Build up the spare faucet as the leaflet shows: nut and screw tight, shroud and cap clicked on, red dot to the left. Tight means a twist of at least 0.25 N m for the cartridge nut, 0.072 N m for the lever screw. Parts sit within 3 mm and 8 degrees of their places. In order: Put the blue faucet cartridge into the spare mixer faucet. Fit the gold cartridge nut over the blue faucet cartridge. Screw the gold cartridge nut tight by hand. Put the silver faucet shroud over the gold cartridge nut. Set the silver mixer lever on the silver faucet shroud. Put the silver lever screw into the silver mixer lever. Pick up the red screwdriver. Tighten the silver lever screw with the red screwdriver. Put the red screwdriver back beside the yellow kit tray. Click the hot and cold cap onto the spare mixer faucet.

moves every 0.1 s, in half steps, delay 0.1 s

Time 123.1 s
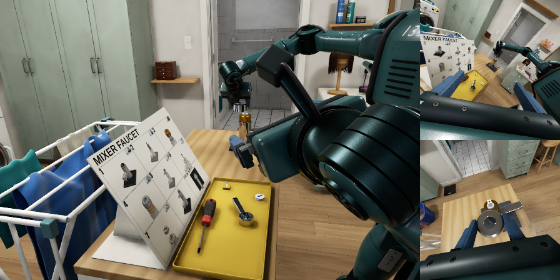C521 R532576544524570567594499467055e588513518 L524533346490519598592466517110e583574289

R499500502
hold
R500500500500502500500
hold
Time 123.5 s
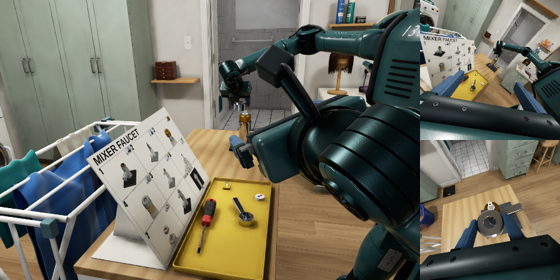C521 R532575545525570567594499466055e588513518 L524533346490519598592466517110e583575289

hold
R509502521
R519502545
R524504556
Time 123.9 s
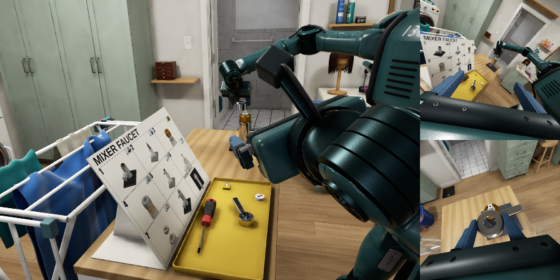C521 R534576551525570567594499466055e590514519 L524533346490519598592466517110e583575289

R522504555501498503500
R519516545
R513530530
R506540515
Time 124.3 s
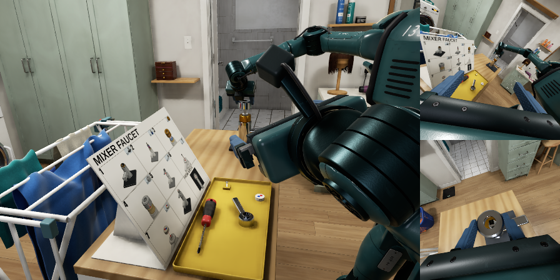C521 R538581560524570568594500466055e594515521 L524533346490519598592466517110e583575289

R501540503
R500524500
hold
hold
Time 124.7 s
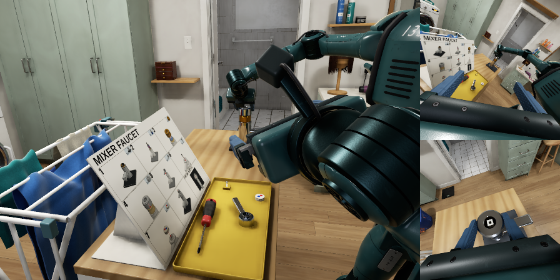C521 R538585560524570568594500467055e593518521 L524533346490519598592466517110e583575289

hold
R498500499
hold
R500502500
R500508500
R500512500
R500512500
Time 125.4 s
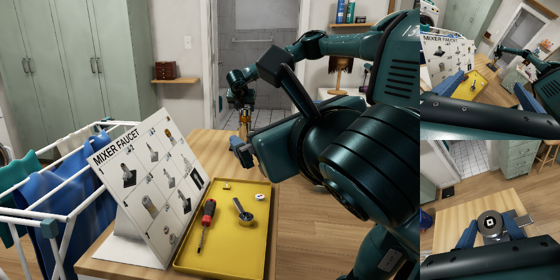C521 R538586560524570568594500467055e593518520 L524533346490519598592466517110e583575289

R501510498
R499510497
R498512499
R498512499
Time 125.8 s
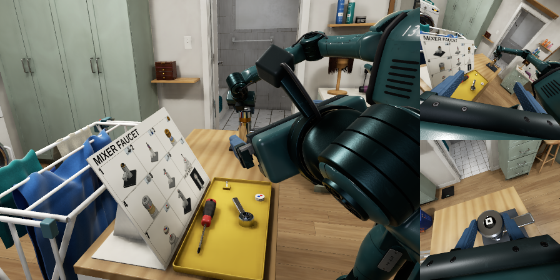C521 R538589560524569568594500467055e592520520 L524533346490519598592466517110e583575289

R501510498
R501512498
R498512499
R498512499
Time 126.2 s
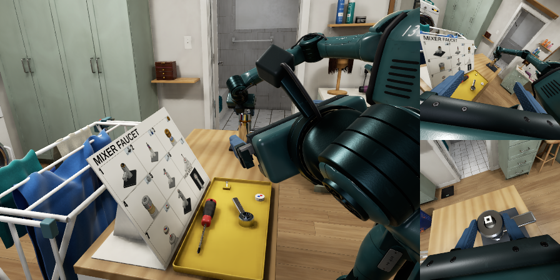C521 R538591560524569568594500467055e592521520 L524533346490519598592466517110e583575289

R499510497
R499512497
R499512497
R499516497
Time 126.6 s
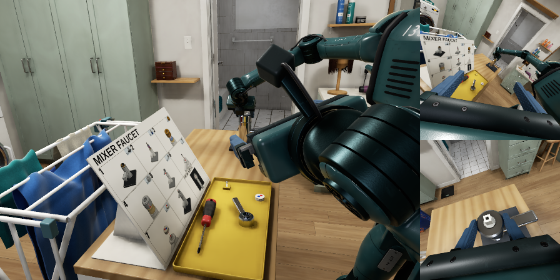C521 R538593560524569568594501466055e591521519 L524533346490519598593466517110e583574289

R499502502500500500500
R498502499498500499500
hold
hold
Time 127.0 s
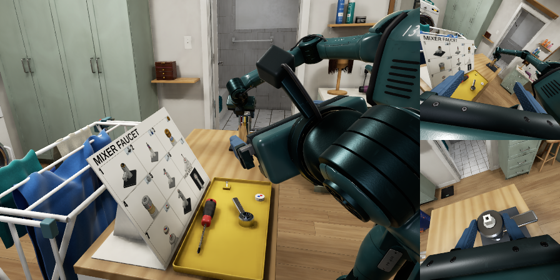C521 R538593560524569568594501466055e591521520 L524533346490519598592466517110e583575289

hold
hold
R497502496
R497500496
hold
hold
R500500500500500500500
hold
hold
hold
R500500500
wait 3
R500500500500500500517
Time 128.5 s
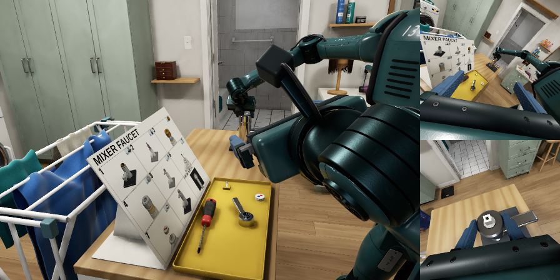C521 R538593560524569568594501466055e592521520 L524533346490519598592466517110e583575289

hold
hold
hold
hold
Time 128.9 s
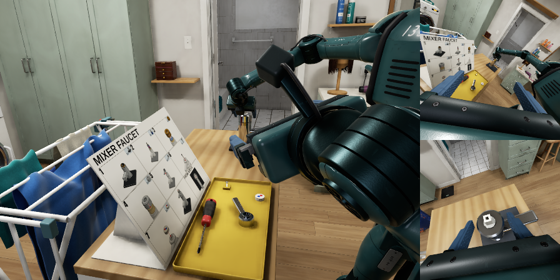C521 R538593560524569568594501466072e592521520 L524533346490519598592466517110e583575289

hold
R496484482497498494500
R493470462493496487497
R494478444485488469500
R501494432474482447497
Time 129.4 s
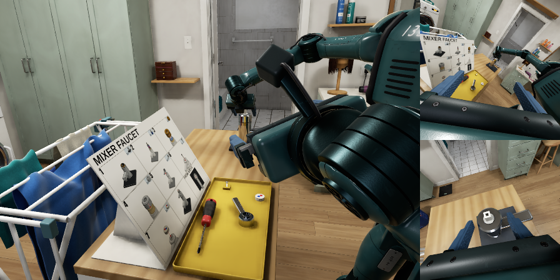C521 R537589553529570565595487471069e589520518 L524533346490519598593466517110e583575289

R501504423466478441500
R500508420460476444500
R501508419453476447500
R501508419449478452496
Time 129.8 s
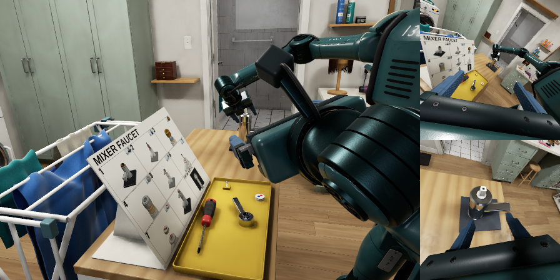C521 R537589538547571553585447495068e578521512 L524533346490519598592466517110e583575289

R497508417445476459500
R498508415440474463500e468500471
R499510413438474468500e468496471
R496510411436474475495e470500472
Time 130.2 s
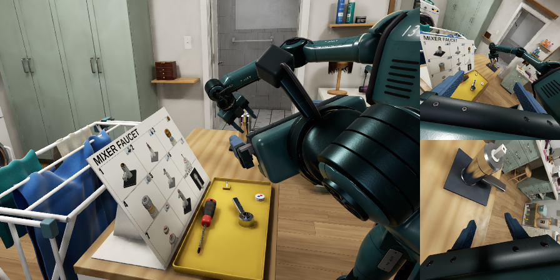C521 R537591519561572532562431537064e571522505 L524533346490519598592466517110e583574289

R496512407435474481500e480504478
R493512403433474489500e488508484
R494516399432472495500e487510486
R493518396432472499497e491514488
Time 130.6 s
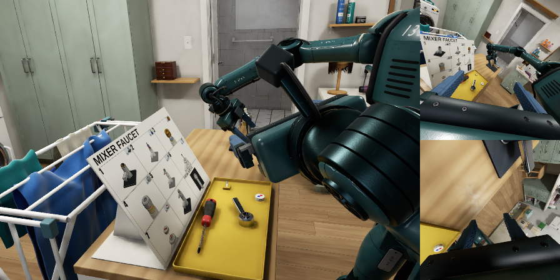C521 R535595495566575505540460582059e567524501 L524533346490519598592466517110e583575289

R492516402433470507500e498516495
R491516411433470514500
R492516423437470520500
R493514430438470526500
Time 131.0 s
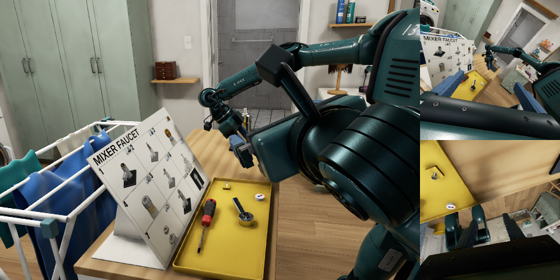C521 R533598477561577484522503598056e567528501 L524533346490519598593466517110e584574289

R492512432442468532500
R491514433446468537500
R489514432450468541500
R488514430455466546500
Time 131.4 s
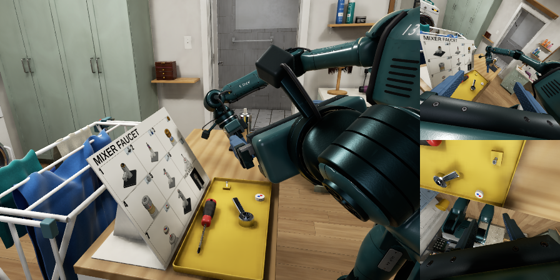C521 R531601461547580464490546588056e572533504 L524533346490519598592466517110e584574289

R488516430459466551500
R488516430464466553500
R487516432471464557500
R486516429476464560500
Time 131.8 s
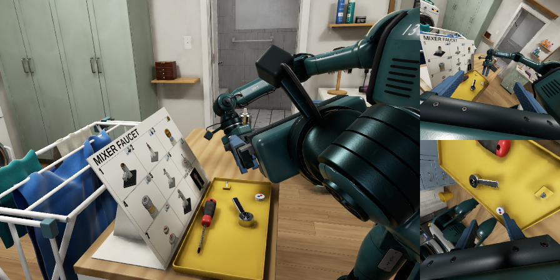C521 R528604445526582450448556564056e577538507 L524533346490519598592466517110e583574289

R486516426483464561500
R486516429490464561500
R486516433496466557500e495512493
R488514439499470552500e491508491
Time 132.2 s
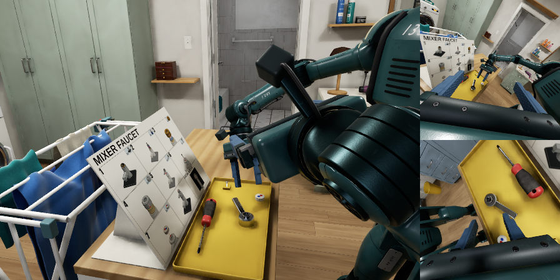C521 R525608429503584446412528539056e578542506 L524533346490519598592466517110e583575289

R491510454501476539500
R495508472504486527500
R497504485503494515500
R499502493
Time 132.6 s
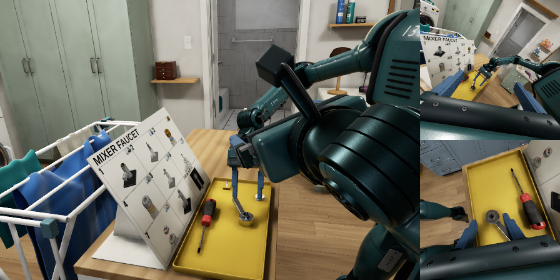C521 R523610420488584447403501524056e576543504 L524533346490519598592466517110e583575289

R498500499500498500500
R499500502
hold
hold
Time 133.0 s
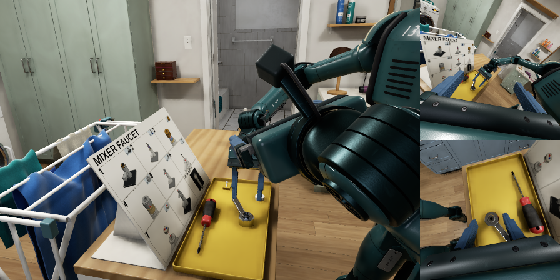C521 R523610420488584446403501523056e576544504 L524533346490519598592466517110e583575289

hold
R499524493500502500500
R498548487502502501500
R498552487
R499544490
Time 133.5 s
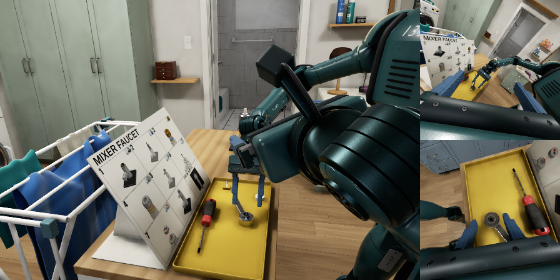C521 R523616418487584447403500524056e575548500 L524533346490519598592466517110e583575289

R499536493
R498528495
R499516497
hold
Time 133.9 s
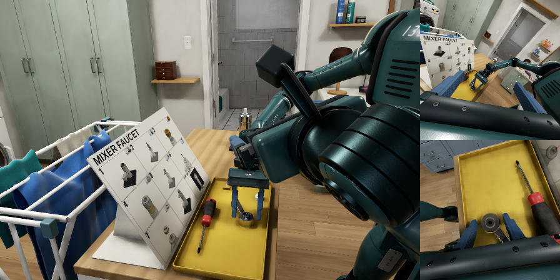C521 R523624417487584447403500524056e575551498 L524533346490519598592466517110e583575289

hold
R500498500499502502460
R500498500499502502460
R500500500500500500460
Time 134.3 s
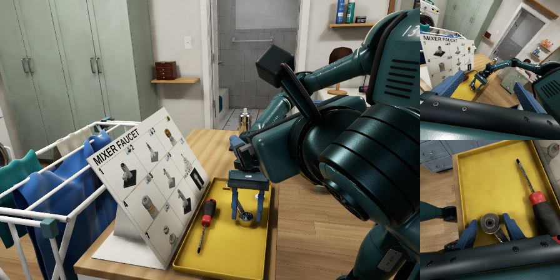C521 R523624417486584447403500525056e575551498 L524533346490519598592466517110e583575289

hold
hold
R500500500500500500460
R500500500500500500490
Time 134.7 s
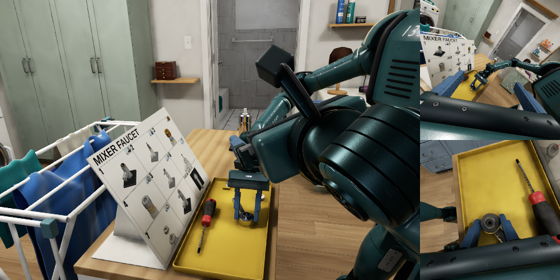C521 R523624417487584447403500524041e575551498 L524533346490519598592466517110e583575289

R500500500500500500490
R500500500500500500490
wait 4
R502474505
R504448518500504500500
R504442552502524501500
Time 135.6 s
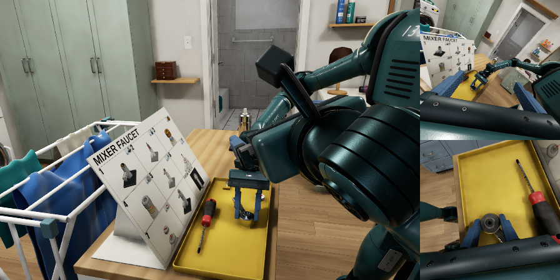C521 R523620418486584447403500525041e576548501 L524533346490519598592466517110e583575289

R509446584500542500500
R512450604500550500500
R512454611500554500500
R513456614500554500500e586458556
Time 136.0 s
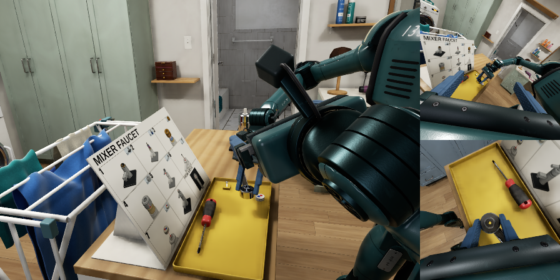C521 R525608437470584455416499554041e592540516 L524533346490519598592466517110e583575289

R513456614500552500500
R513458614500550500500
R517460616500548500500
R517462619500546500500
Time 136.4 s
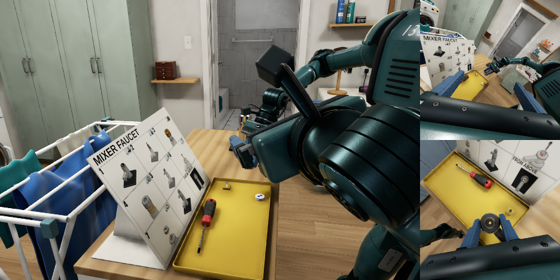C521 R529597466453584472448500585041e612531525 L524533346490519598592466517110e583574289

R517466619500546500500
R517468619500546500500
R518468621501548498500
R520470622501554498500
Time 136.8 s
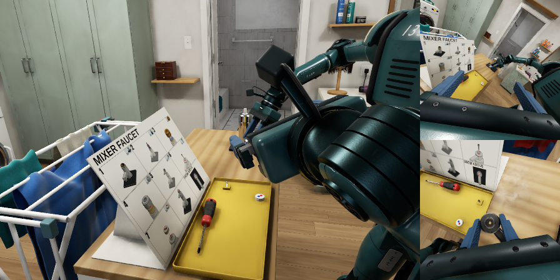C521 R533589492446584490481500598041e628523527 L524533346490519598592466517110e583574289

R520472622500560500500
R522474623500562500500
R522476623500560500500
R523476624502560501500
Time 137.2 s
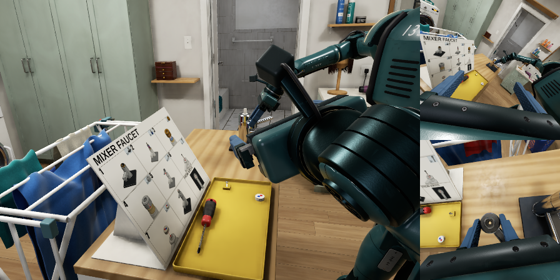C521 R538584516447584512522500598041e638518526 L524533346490519598592466517110e583574289

R525476621502556501500
R523478613500550500500
R520482597501544498500
R514486571501532498500
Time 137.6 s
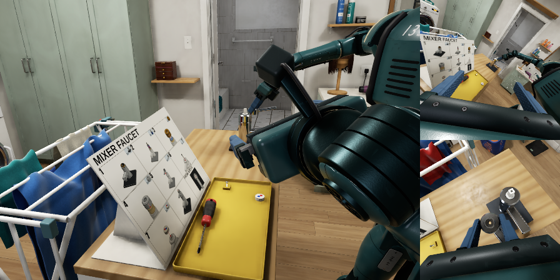C521 R543579542456584532559501580041e640517526 L524533346490519598592466517110e583574289

R510492544500520500500
R505496523502512501500
R501498510
hold
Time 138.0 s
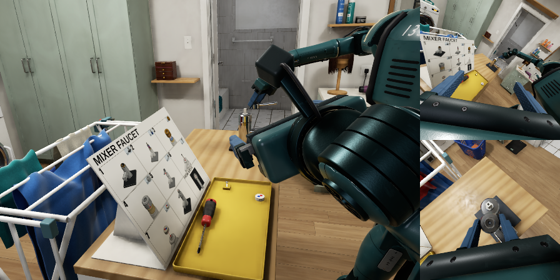C521 R545577551461584539570500571041e639517526 L524533346490519598592466517110e583574289

R500500500
hold
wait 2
R482500517498500499500
R461504534498498499500
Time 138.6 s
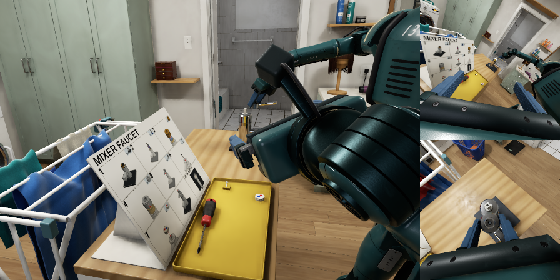C521 R544577553461584538570500571041e638518526 L524533346490519598593466517110e583574289

R459510534
R466512529500498500500
R482506517
hold
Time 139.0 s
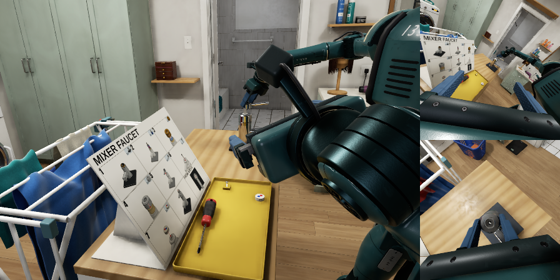C521 R537580559461584537569500572041e630521527 L524533346490519598592466517110e583574289

hold
R501500498
hold
R500504500
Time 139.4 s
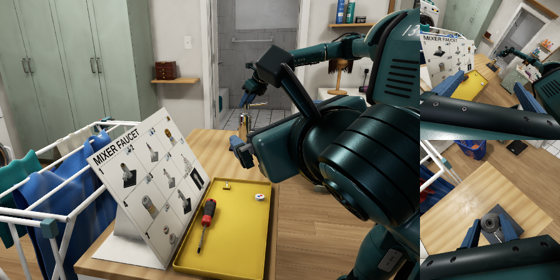C521 R537580559461584537569500572041e630521527 L524533346490519598592466517110e583574289

R500508500
R500510500
R500510500
R501512498
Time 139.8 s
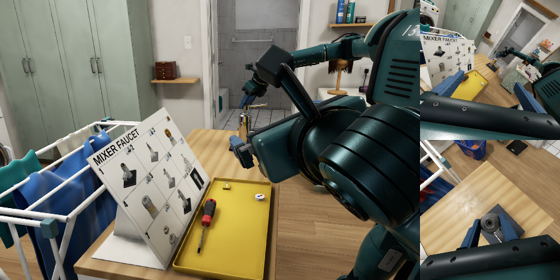C521 R536581560461584538569500572041e630522527 L524533346490519598592466517110e583574289

R501512498
R501510498
R501510498
R501510498
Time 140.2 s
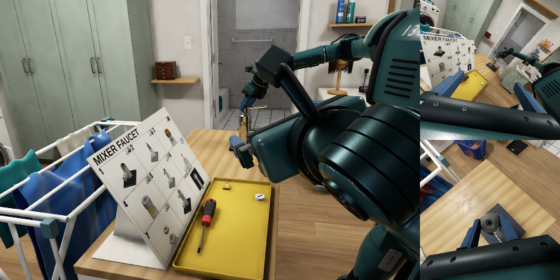C521 R537584560461584538569500572041e630522527 L524533346490519598592466517110e583574289

R501510498
R501510498
R501510498
R501514498
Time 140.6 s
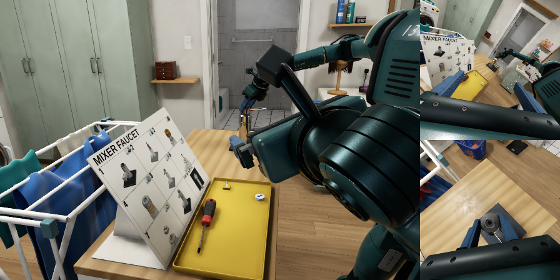C521 R536585560460584538569500572041e629522527 L524533346490519598593466517110e583574289

R501518498
R499502502500500500500
R500502500499500497500
hold
hold
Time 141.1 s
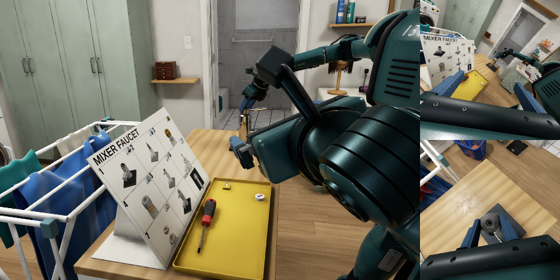C521 R536585560461584538569500572041e629523527 L524533346490519598592466517110e583574289

hold
hold
R501502498498500499515
hold
hold
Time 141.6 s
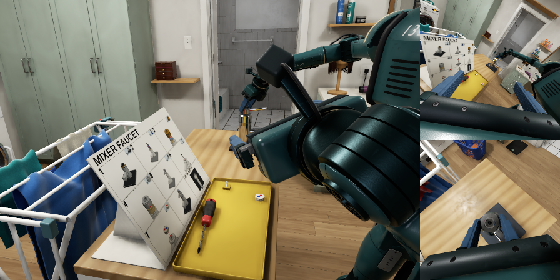C521 R537585559461584537569500572050e629523527 L524533346490519598592466517110e583574289

hold
hold
hold
R506476494
R509456484500500500494
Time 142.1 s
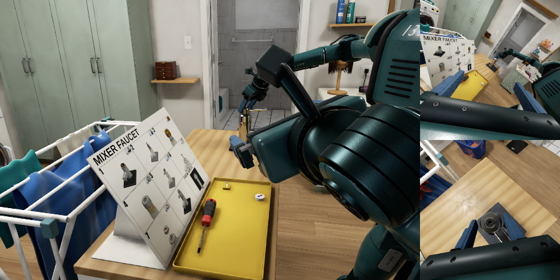C521 R537582558461584537569500572056e630522527 L524533346490519598592466517110e583574289

R503460461497496496500
R493476437496490491488
R480500412493486487500
R470516395491484484491
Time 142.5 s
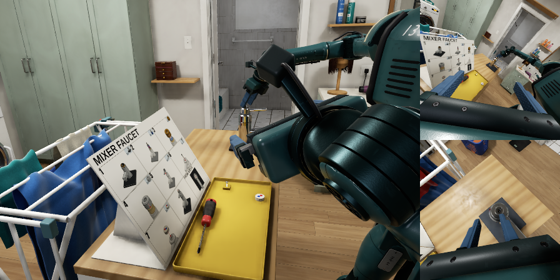C521 R536578545464587532564498576040e629522527 L524533346490519598592466517110e583574289

R467522389491484484500
R467526389491484484492
R469530390491484484500
R469532390492486486496e432522488
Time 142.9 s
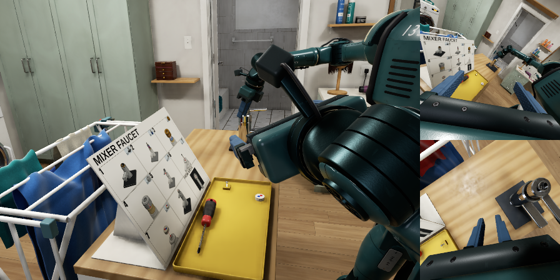C521 R528584521472594522554497584024e615528526 L524533346490519598592466517110e583574289

R470534392492486486500
R470536392491484484500
R472542392490482481500
R472542392488480480500
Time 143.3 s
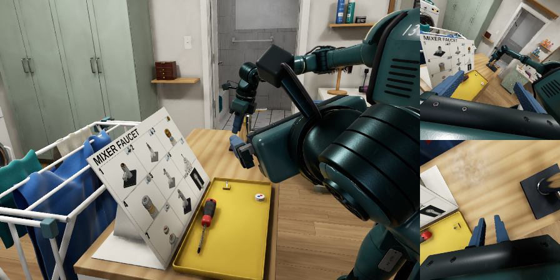C521 R521593496482598512543496590020e598534520 L524533346490519598592466517110e583574289

R473542394488480480500
R474542397489480483500
R476540405490482485500
R480536416492486486500
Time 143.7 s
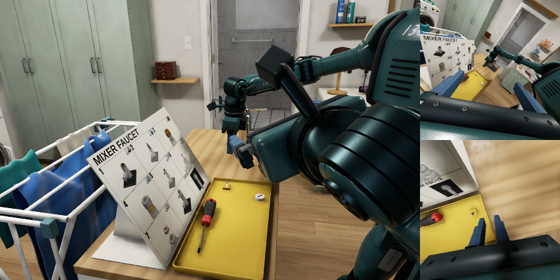C521 R515603472496600501527500596020e582541510 L524533346490519598592466517110e583574289

R485526440494490490500
R491516463497494494500
R496508482
hold
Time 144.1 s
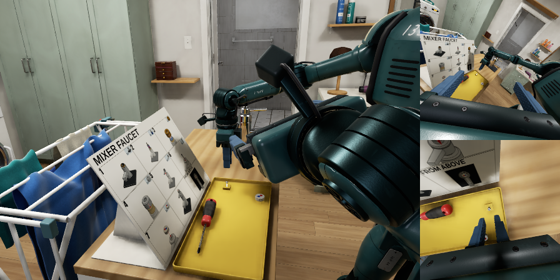C521 R513606464501600499524501597020e575544503 L524533346490519598592466517110e583574289

R498500499
hold
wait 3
R499528502500498500500
R496554503
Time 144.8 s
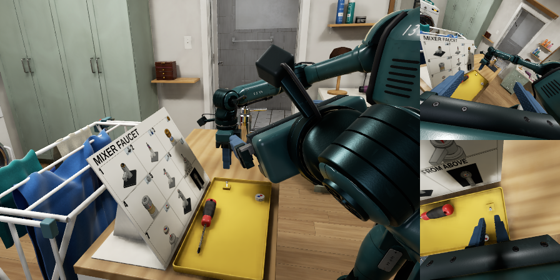C521 R512608464500600499523501597020e575545502 L524533346490519598592466517110e583574289

R497558501
R497548501
R499540502
R500530500
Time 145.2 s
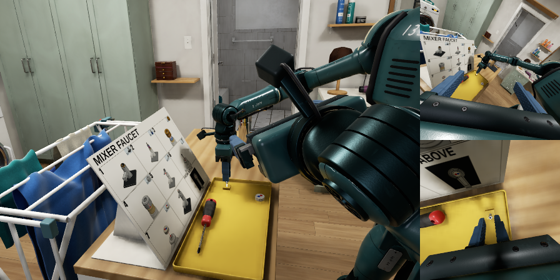C521 R512621465501600499523501597020e575549500 L524533346490519598592466517110e583574289

R500516500
R500504500502500501500
hold
hold
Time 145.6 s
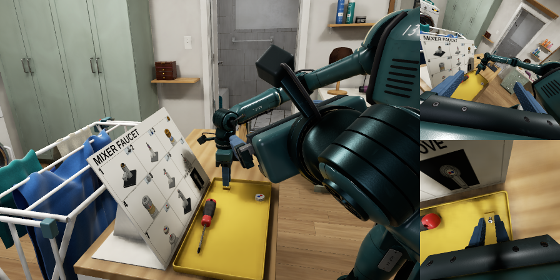C521 R512622465500600500523500597020e575550499 L524533346490519598592466517110e583574289

R500500500500500500480
hold
hold
hold
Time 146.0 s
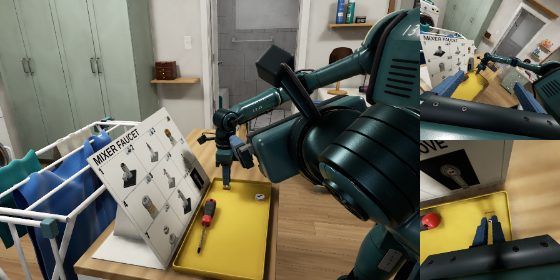C521 R512622465500600500523500597008e575550499 L524533346490519598592466517110e583574289

hold
hold
R501474503
R503448511500504500500
R509438539500520500500
